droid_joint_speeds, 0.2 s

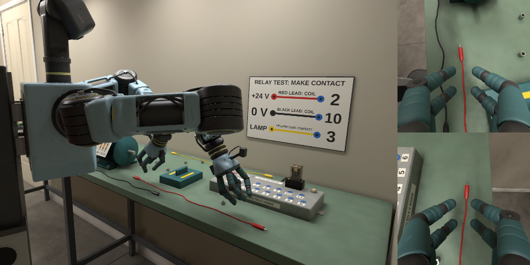R joints 100 45 -114 110 -113 97 47, 481 -285 79, 18 -54 -82, -95 -33 0, 21, tips 19 -19 131, 19 18 131, -19 19 131, -19 -18 131. L joints 109 13 -120 106 -76 95 93, 368 131 80, -8 57 -82, 99 14 0, 23, tips 19 20 131, 19 -20 131, -19 -20 131, -19 20 131. Torso joints 683. Base. Camera -51 -819 413, 56 81 -19, 82 -57 2

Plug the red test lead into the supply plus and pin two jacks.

[-0.07, -0.06, 0.00, -0.11, 0.03, 0.01, 0.12, 0.78, 0.000, 0.000, 0.000, 0.000, 0.000, 0.000, 0.000, 0.000, 0.000, 0.000, 0.000, 0.000, -0.06, -0.01, -0.03, -0.04, -0.01, -0.04, 0.07, 0.79, 0.000, 0.000, 0.000, 0.000, 0.000, 0.000, 0.000, 0.000, 0.000, 0.000, 0.000, 0.000, 0.000, 0.000, 0.000, 0.00]
